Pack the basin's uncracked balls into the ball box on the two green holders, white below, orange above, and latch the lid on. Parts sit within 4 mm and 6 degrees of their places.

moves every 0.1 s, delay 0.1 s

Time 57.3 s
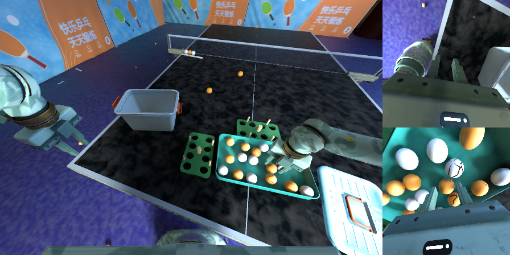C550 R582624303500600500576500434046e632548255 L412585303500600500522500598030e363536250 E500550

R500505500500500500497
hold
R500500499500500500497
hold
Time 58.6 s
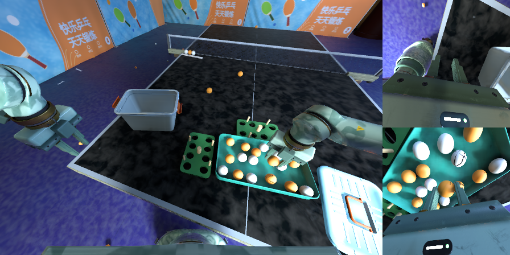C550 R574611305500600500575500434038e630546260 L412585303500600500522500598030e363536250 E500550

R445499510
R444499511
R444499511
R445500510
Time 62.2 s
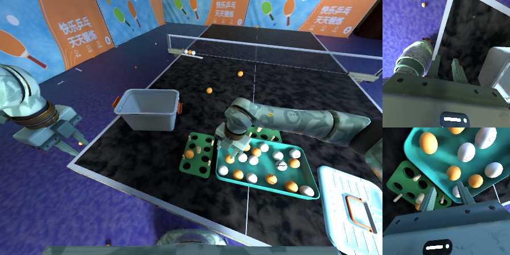C550 R536614314500600500576500434051e602555291 L412585303500600500522500598030e363536250 E500550

R515506498
R505503499
R501501499
hold
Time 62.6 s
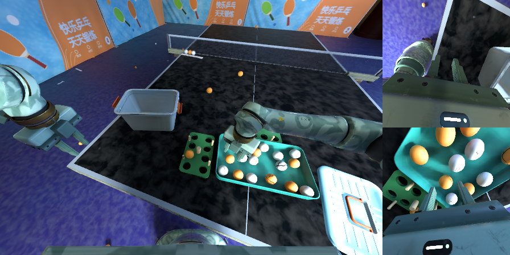C550 R541617313500600500576500435051e608555287 L412585303500600500522500598030e363536250 E500550

hold
R500509500
R499519500500500500497
R500523500
R500521500501500500497
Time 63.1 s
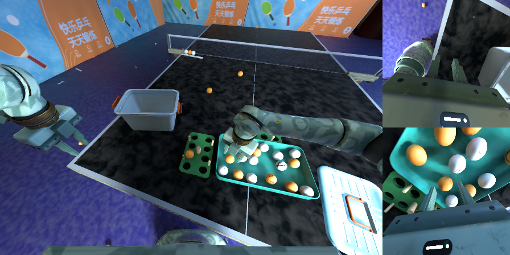C550 R541621313500600499576499434048e608557286 L412585303500600500522500598030e363536250 E500550

R500513500
R500505500500500500497
hold
R500500500500500500497
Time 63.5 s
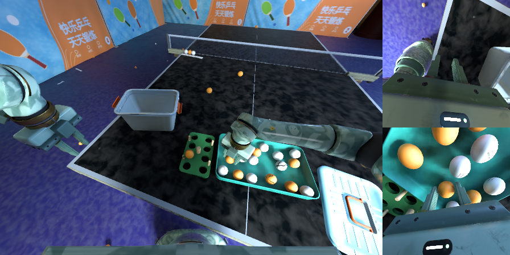C550 R541627314500600500575500434042e607560286 L412585303500600500522500598030e363536250 E500550

hold
R500500499500500500497
hold
hold
R500489500
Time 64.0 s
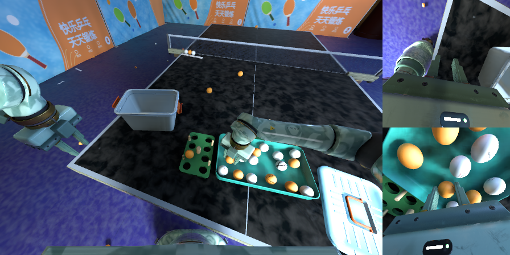C550 R541627314500600500575499434038e607560286 L412585303500600500522500598030e363536250 E500550

R499477500
R494464504
R487460510
R475470521
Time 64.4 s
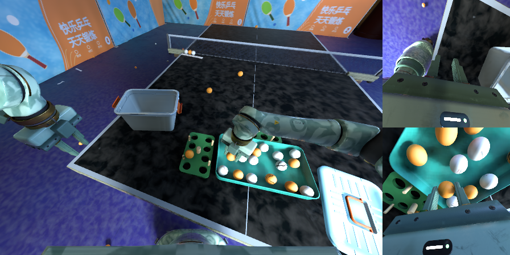C550 R540618314500600500575500434038e607556287 L412585303500600500522500598030e363536250 E500550

R464486530
R458496534
R458499534
R458500535501500501500
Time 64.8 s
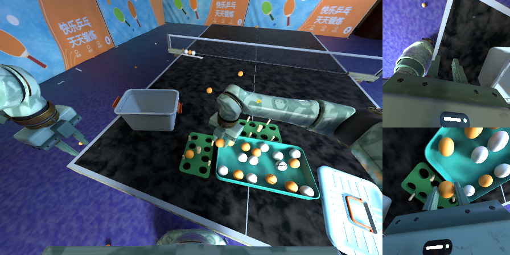C550 R527610326501600499575499434038e593552297 L412585303500600500522500598030e363536250 E500550

R458501535
R461506532
R467513527
R479524518
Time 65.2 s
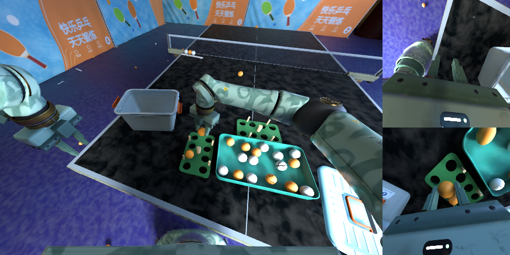C550 R509611340500600499576499434038e571552304 L412585303500600500522500598030e363536250 E500550

R491532508
R498533502
R501527500501500500500
R500515500
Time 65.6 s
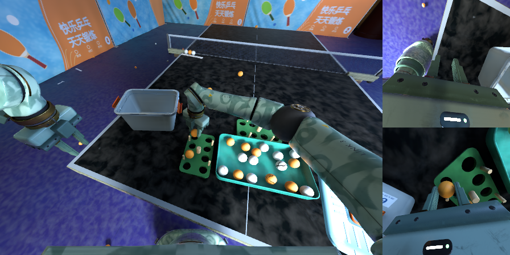C550 R503623345500600499575499434038e561558304 L412585303500600500522500598030e363536250 E500550

R500506500501500500508
hold
hold
hold
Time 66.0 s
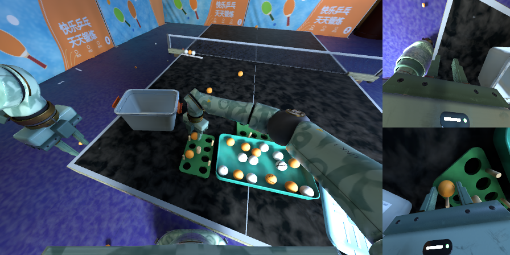C550 R503627345500600500576500434046e561560303 L412585303500600500522500598030e363536250 E500550

hold
hold
R500489499
R502477499
R508465499500499500500
